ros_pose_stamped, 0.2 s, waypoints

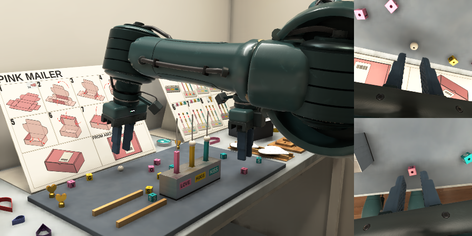R 374 -147 65, 0 0 -100, 11 -99 0, 25. L 620 50 78, 19 0 -98, -1 100 -1, 25. Base. Camera -101 686 370, 63 -75 -22, -76 -65 1
right_pose: {position: {x: 0.3736, y: -0.1468, z: 0.0652}, orientation: {x: -0.998, y: -0.056, z: 0.001, w: 0.000}}
right_gripper: {position: 0.0250}
left_pose: {position: {x: 0.6197, y: 0.0505, z: 0.0780}, orientation: {x: -0.005, y: 0.995, z: -0.002, w: 0.095}}
left_gripper: {position: 0.0248}
base: {forward: 0.0000, left: 0.0000, turn_left: 0.000}

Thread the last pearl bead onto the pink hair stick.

right_pose: {position: {x: 0.3737, y: -0.1468, z: 0.0650}, orientation: {x: -0.998, y: -0.056, z: 0.001, w: 0.000}}
left_pose: {position: {x: 0.6259, y: 0.0532, z: 0.0665}, orientation: {x: -0.005, y: 0.996, z: -0.002, w: 0.092}}
base: {forward: -0.0002, left: -0.0001, turn_left: 0.000}
